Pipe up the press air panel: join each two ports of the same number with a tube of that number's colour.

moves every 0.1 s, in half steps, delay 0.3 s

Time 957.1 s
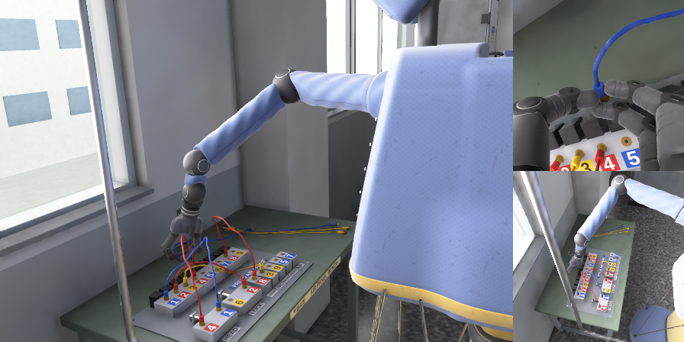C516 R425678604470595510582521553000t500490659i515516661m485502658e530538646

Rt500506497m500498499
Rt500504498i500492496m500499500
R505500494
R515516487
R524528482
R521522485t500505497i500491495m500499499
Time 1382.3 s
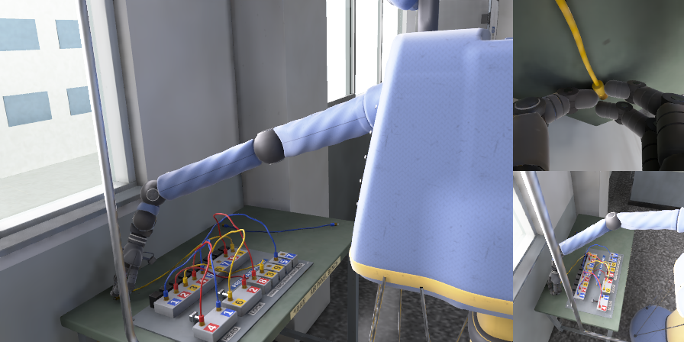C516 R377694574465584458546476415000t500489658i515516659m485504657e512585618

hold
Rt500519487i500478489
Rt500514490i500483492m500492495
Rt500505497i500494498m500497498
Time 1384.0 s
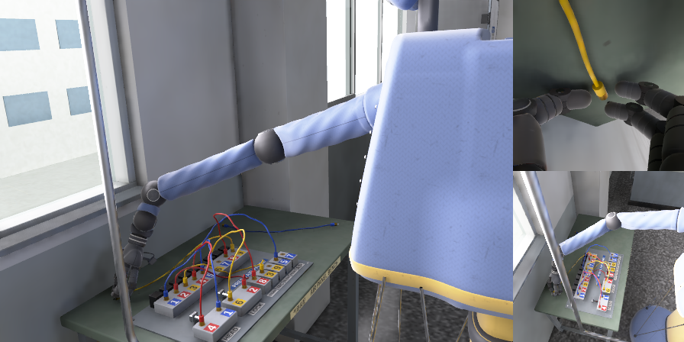C516 R377694574465584459546477414022t500479657i515527660m485520660e512585619

R503500501
R503498503
R504500501t500497502
R504502499
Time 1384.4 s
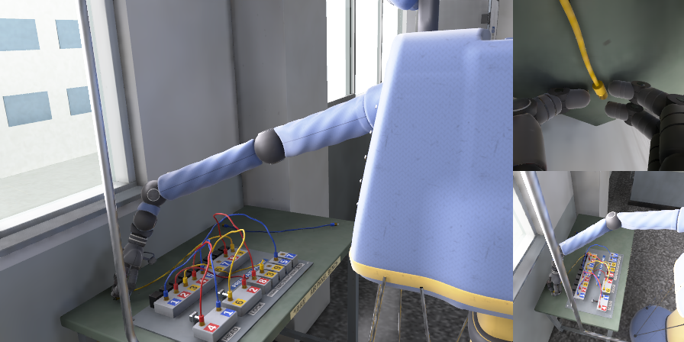C516 R377694574465584459546478414020t500478658i515521660m485520660e512585619

Rt500498502
hold
hold
Rt500504500i500495500m500496500
Rt500505500
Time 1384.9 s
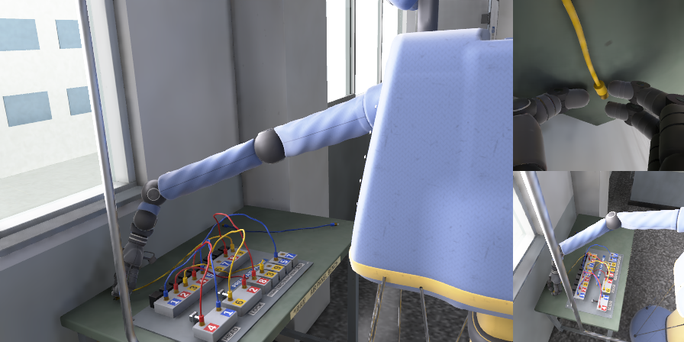C516 R377694575465584459547477414021t500477659i515521660m485520660e512585619

R503504497t500505500i500495500m500496500
Rt500504500i500495500m500496500
Rt500503500m500496500
R502502499t500504500i500495501m500496501
Rt500504500m500496501
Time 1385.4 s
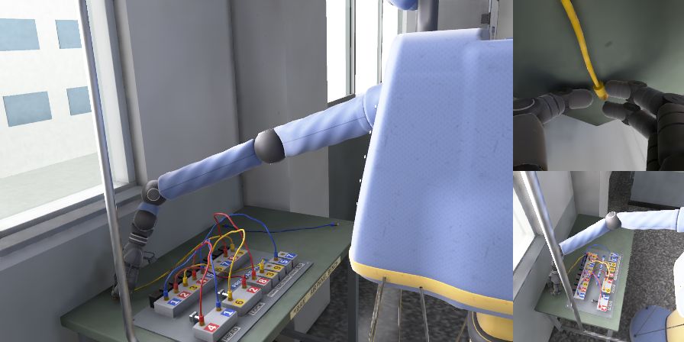C516 R378694574465584458546477414011t500482659i515516660m485515660e512585619

Rt500504500i500495501m500495500
Rt500500499i500499500m500498499
Rt500507494i500493496m500494496
Rt500515489i500486492m500489492
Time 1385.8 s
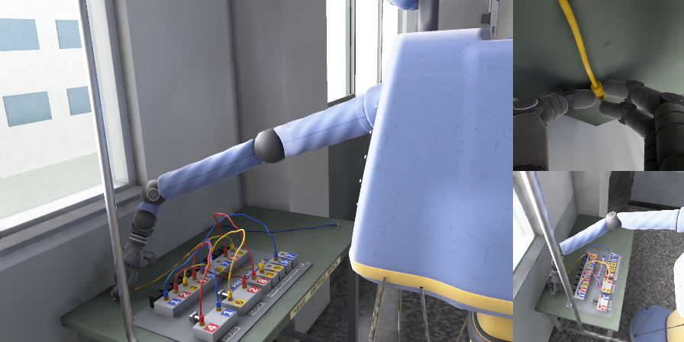C516 R378694574465584458546477415004t500486659i515514660m485510660e512585619

Rt500521485i500481489m500485490
Ri500480489m500490494
Rt500519487i500479489m500491495
Ri500478489m500491495
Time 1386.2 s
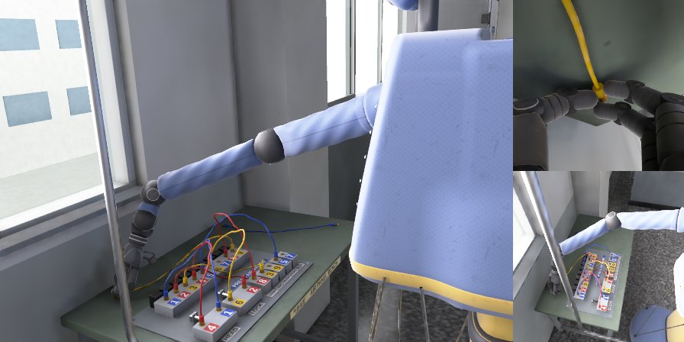C516 R377694574465584458546477415000t500489657i515515659m485502654e512585619

hold
Rt500518487
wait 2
R504488499502500499500t500514490i500481491m500494496
R504470501503498497500t500512493i500483493m500496498
R505440503510492493500t500510494i500485494m500498499
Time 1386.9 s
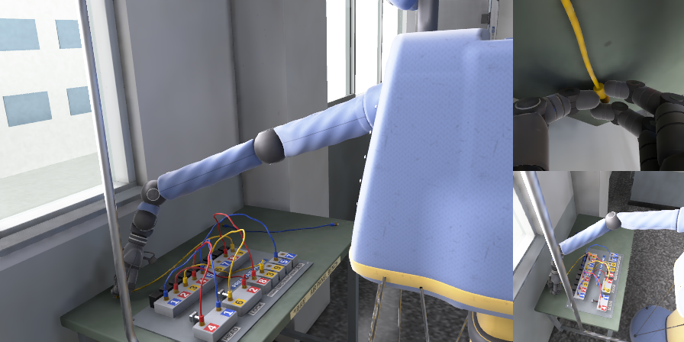C516 R378694574465584458546477415000t500490657i515515659m485501655e512585619

R509414503517486486500t500507496i500488495m500501500
R519396513525474480500t500504498i500491496m500503501
R529392527531460478500t500505497i500490495m500502501
R535402539532448482500t500506496i500489494m500501500
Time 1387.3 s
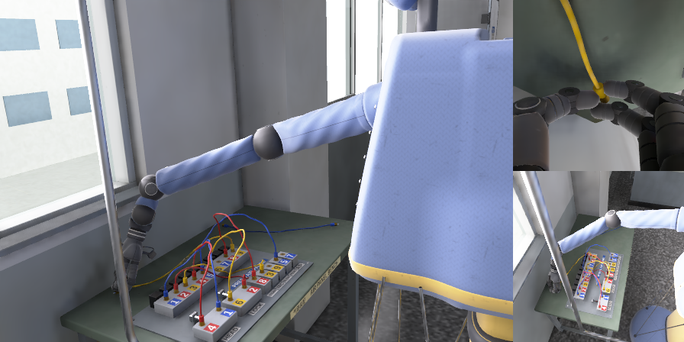C516 R379686575470587462549479415000t500489658i515514660m485501656e509575620

R545422549531438486500t500507495i500488494m500499499
R550438552532434490500t500508495i500487493m500498499
R551450555532432494500
R552470553531432499500e499432504
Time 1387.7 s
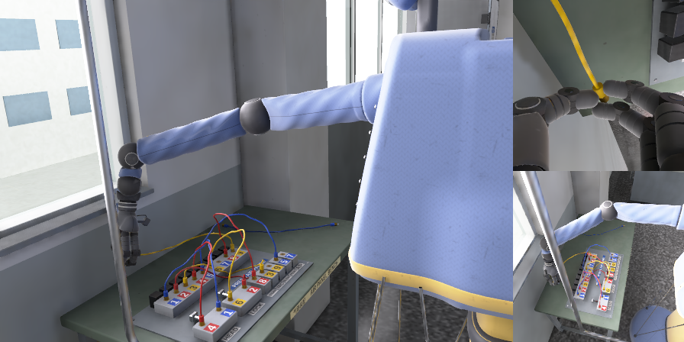C516 R386665583491597476572490432000t500489658i515514661m485503657e499550615

R551490549530434503500
R550518547530432508500
R551544543526432511500
R556562537523436514500
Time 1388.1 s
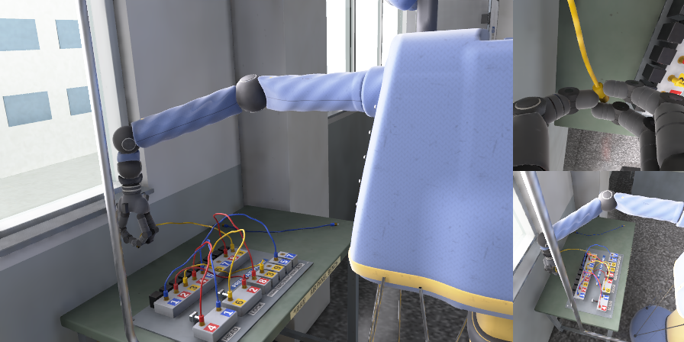C516 R397657596499600498597500475000t500489658i515514661m485502656e501534619

R558570530520438517500
R566558505512450519500e561508563
R576542476503462518500
R565524467498476513500
